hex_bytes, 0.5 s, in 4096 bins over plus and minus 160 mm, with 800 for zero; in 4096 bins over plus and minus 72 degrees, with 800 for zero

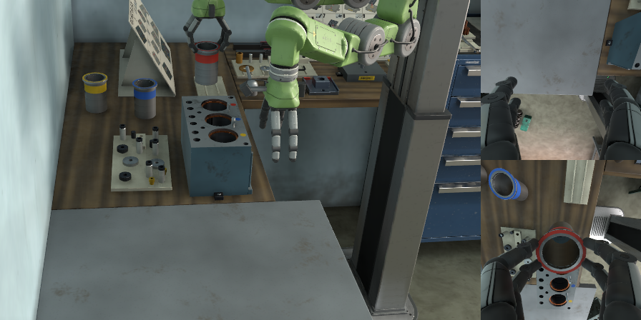R -53 736 1884, 0 100 1, 97 0 26, 64, tips 19 -40 147, 18 40 146, -18 39 146, -18 -38 146. L 124 726 1325, 0 100 0, -15 0 99, 126, tips 18 74 147, 18 -74 147, -18 -74 147, -18 74 147. Base. Camera 1017, 3 51 86, 100 -6 0

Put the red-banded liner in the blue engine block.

2C57E784D8008008009C78008008008008008008008008008008008008007FB802800800800000800800800800800800800800800800800800800800800
